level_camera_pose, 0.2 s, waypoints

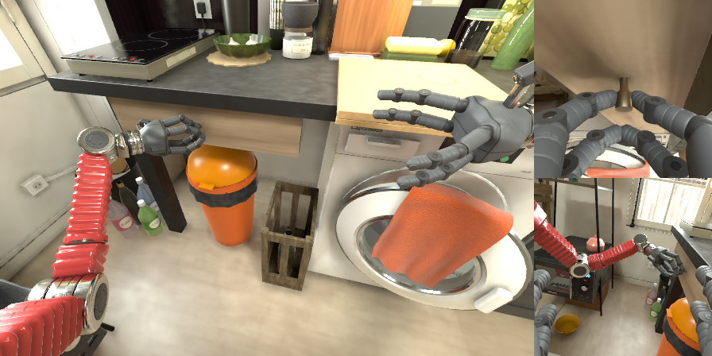R 189 173 293, -99 13 9, 7 -18 98, 126, tips 18 -74 147, 18 74 147, -18 74 147, -18 -74 147. L -198 339 577, 82 18 55, 25 -97 -6, 8, tips 18 12 146, 18 -12 146, -18 -6 146, -18 3 146. Camera 1090, 0 66 75, 100 0 0
R547543323401513509507482598126t500500500i500500500m500500500r500500500 L450585394582518555525403494008t500500500i500500500m500500500r500500500

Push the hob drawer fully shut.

L450585395581518555525403494000t500474485i500536477m500535475r500463473
